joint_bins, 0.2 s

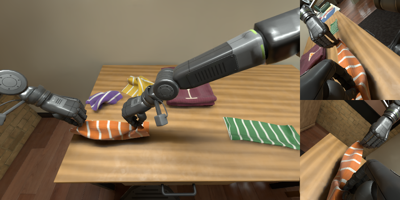R joints 123 16 -126 115 118 -18 -14, 362 60 949, 0 1 -100, 1 100 1, 0, tips 16 34 123, 20 47 124, 3 43 124, -13 47 121, -28 50 110. L joints 78 81 -77 115 119 -70 -63, 363 287 947, 0 0 -100, 1 100 0, 0, tips 16 -42 123, 21 -56 124, 4 -52 124, -13 -51 122, -27 -53 110. Torso joints 285. Base. Head 0 46. Camera 121 2 1374, 65 0 -76, 0 -100 0

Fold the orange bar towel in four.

138 113 111 138 120 153 145 0 128 128 128 128 128 128 128 128 128 128 128 128 128 128 128 122 136 124 138 126 137 125 0 128 128 128 128 128 128 128 128 128 128 128 128 128 128 128 127 128 128 128 128 128
